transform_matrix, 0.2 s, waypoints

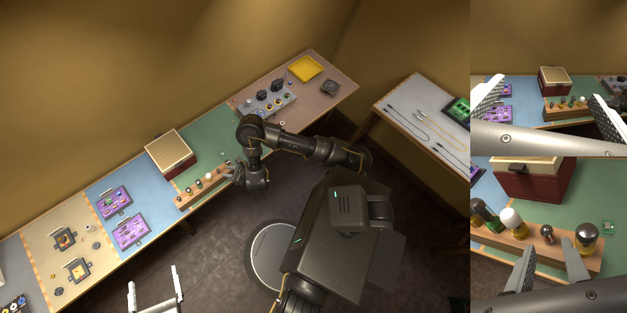R 520 -125 155, 79 7 -61, 8 -100 0, 33. L 469 376 512, 73 -64 -25, -67 -75 -3, 110. Base. Camera 280 246 1279, 20 -37 -91, -88 -47 1
right matrix: 0.613 0.081 0.786 0.520 0.048 -0.997 0.066 -0.125 0.789 -0.002 -0.614 0.155; gripper: 0.033
left matrix: 0.169 -0.666 0.727 0.469 -0.185 -0.745 -0.640 0.376 0.968 -0.027 -0.249 0.512; gripper: 0.110
base: 0.000 0.000 0.000

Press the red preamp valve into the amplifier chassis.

right matrix: 0.613 0.079 0.786 0.520 0.048 -0.997 0.063 -0.124 0.789 -0.001 -0.615 0.149
left matrix: 0.168 -0.666 0.727 0.468 -0.184 -0.745 -0.641 0.378 0.968 -0.027 -0.248 0.511
